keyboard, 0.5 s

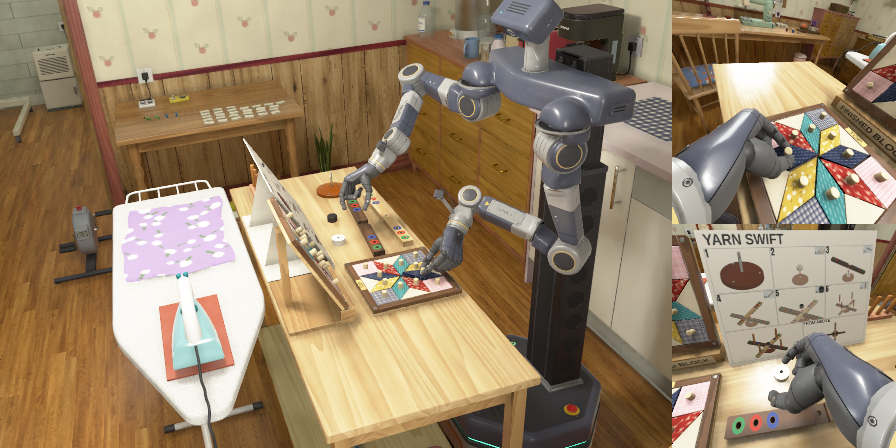R -5 888 1793, -13 82 -56, -97 0 22, 31, tips 15 15 124, 15 78 125, 6 43 74, -10 40 66, -22 39 59. L 178 966 1537, -71 71 -7, -11 -2 99, 1, tips 14 -35 124, 16 -57 126, 7 -45 63, -10 -42 56, -22 -41 51. Base. Camera 1010, -3 47 88, 100 7 0

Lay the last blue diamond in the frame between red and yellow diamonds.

L> a3 f7 l6 x1
